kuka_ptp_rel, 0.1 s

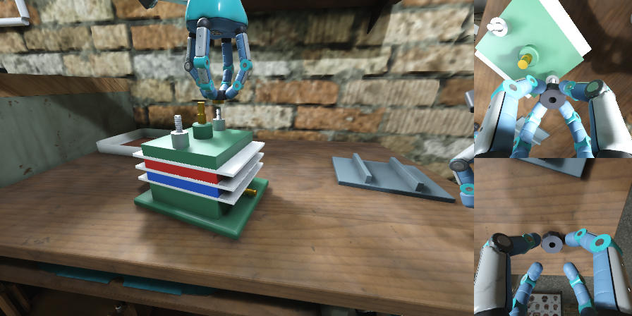R joints 67 69 -56 130 87 -92 -154, 376 -247 46, 0 1 -100, -66 -75 -1, 42, tips 0 -28 123, 28 0 123, 0 28 123, -28 0 123. L joints 108 46 -78 98 -73 89 155, 460 97 162, 0 1 -100, 17 99 1, 24, tips 0 19 123, 20 0 122, 0 -19 122, -18 0 123. Torso joints 266. Base. Head 10 22. Camera 171 16 170, 91 16 -37, 18 -98 0

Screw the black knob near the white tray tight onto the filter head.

L: PTP_REL {A1 -0.30, A2 -0.06, A3 -0.20, A4 0.19, A5 -0.32, A6 -0.35, A7 0.11}
L: GRIP(9.1)
